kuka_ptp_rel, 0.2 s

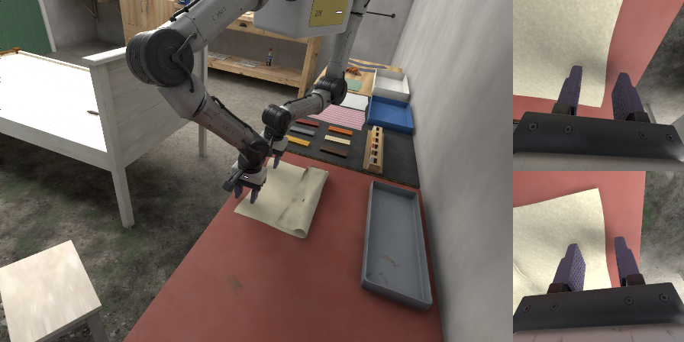R joints 5 69 -79 115 21 -49 142, 142 -360 25, 0 0 -100, -94 -34 0, 40. L joints 7 -6 -93 84 7 -90 22, 71 -162 26, 0 0 -100, -94 -34 0, 40. Torso joints 538. Base. Camera 579 -901 602, -50 65 -57, 74 66 11

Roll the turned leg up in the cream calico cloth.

R: PTP_REL {A1 -0.29, A2 -1.29, A3 0.05, A4 -1.96, A5 -0.21, A6 0.71, A7 -0.28}
L: PTP_REL {A1 -0.19, A2 -0.18, A3 -0.03, A4 -2.00, A5 -0.16, A6 1.77, A7 -0.19}
